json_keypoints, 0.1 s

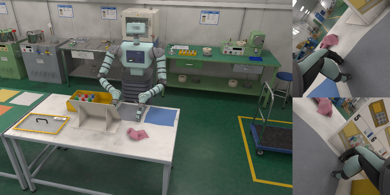R 496 -118 15, 0 0 -100, 100 -8 0, 39, tips 12 13 104, 18 65 106, 3 66 106. L 513 114 13, 0 0 -100, -100 8 0, 40, tips 13 -13 104, 18 -65 105, 3 -66 105. Base. Camera 2186 444 1232, -85 -13 -50, -16 99 1
{"right": {"points": [495.9, -118.5, 134.6, 466.9, -115.9, 14.5, 526.1, -120.8, 14.8], "thumb": [12.2, 13.3, 104.4], "index": [18.0, 65.0, 105.7], "middle": [3.3, 65.5, 105.6]}, "left": {"points": [512.7, 113.9, 132.8, 483.3, 116.4, 12.6, 543.2, 111.5, 12.9], "thumb": [12.7, -12.8, 104.4], "index": [17.5, -65.1, 105.3], "middle": [3.5, -65.9, 105.1]}, "base": [0.0, 0.0, 0.000]}

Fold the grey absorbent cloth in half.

{"right": {"points": [497.1, -118.2, 133.8, 467.9, -115.7, 13.7, 527.4, -120.6, 14.0], "thumb": [12.5, 13.7, 104.5], "index": [18.0, 65.1, 105.7], "middle": [3.4, 65.6, 105.6]}, "left": {"points": [512.8, 113.9, 128.9, 482.8, 116.5, 8.9, 543.0, 111.7, 8.9], "thumb": [12.2, -12.5, 104.4], "index": [17.6, -65.6, 105.4], "middle": [3.5, -66.1, 105.2]}, "base": [0.0, -0.1, 0.000]}
